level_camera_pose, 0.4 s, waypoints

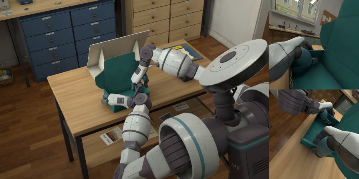R 24 1199 1517, 26 96 13, -85 29 -44, 5, tips 22 49 152, 30 73 152, 6 74 152. L -184 1207 1440, -46 58 67, 89 32 32, 2, tips 27 -52 151, 30 -79 154, 6 -71 154. Base. Camera 2101, -2 62 78, 100 2 0
R506800629526596513415529456005t500500500i500500500m500500500 L454802610454558567589532532002t500500500i500500500m500500500 B500500500

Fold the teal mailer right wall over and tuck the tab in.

R521800636526596513414529457000t502522491i499493498m500496499 L469802618454557569589533532000t499481492i500513496m501508497
